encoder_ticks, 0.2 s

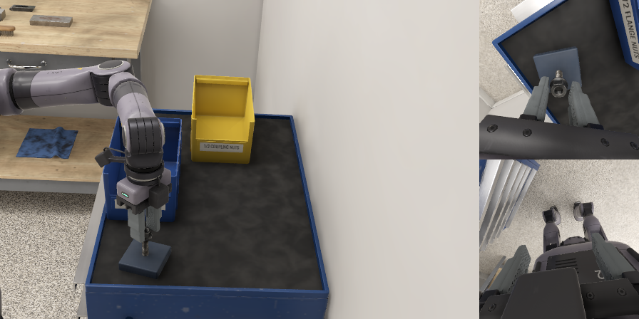R joints 129 0 -78 85 -51 102 -86, 275 50 245, 0 0 -100, 0 -100 0, 94. L joints 105 42 -95 74 -81 98 -142, 530 305 85, 1 0 -100, -11 99 0, 31. Torso joints 371. Camera 1236 -267 858, -54 63 -55, 73 68 7
3512,2043,1162,3017,1463,3210,1072,94,3243,2531,967,2885,1129,3159,429,31,371

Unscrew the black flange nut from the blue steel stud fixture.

3512,2043,1162,3017,1463,3211,1071,94,3242,2531,968,2886,1127,3159,548,4,371
